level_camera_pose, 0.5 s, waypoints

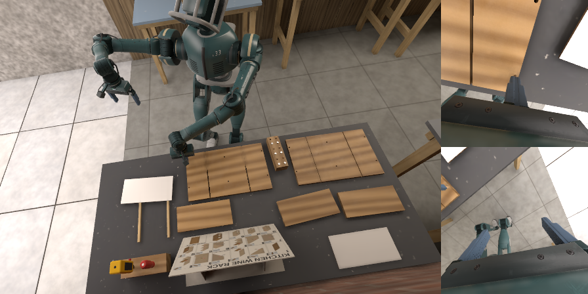R -523 819 725, 1 100 -1, -97 1 22, 110. L -266 1055 510, 0 100 1, -99 0 -15, 0. Base. Camera 1105, -7 87 48, 100 8 0
R369705431501600499403501522110 L434764378500600501401500485000 B500500500

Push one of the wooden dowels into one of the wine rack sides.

L434769378499600500401499486000 B500499500
